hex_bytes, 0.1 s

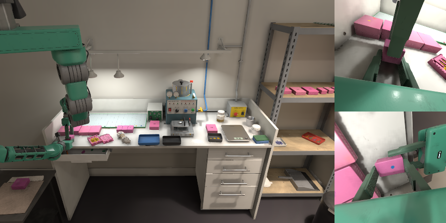R -691 850 1317, 0 94 -33, 2 -33 -94, 63. L -690 872 1309, -1 28 96, 100 0 1, 37. Base. Camera 1633, 0 44 90, 100 0 0

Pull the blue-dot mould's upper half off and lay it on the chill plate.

7FE8017E180080080084F800800800800800800C49800800800
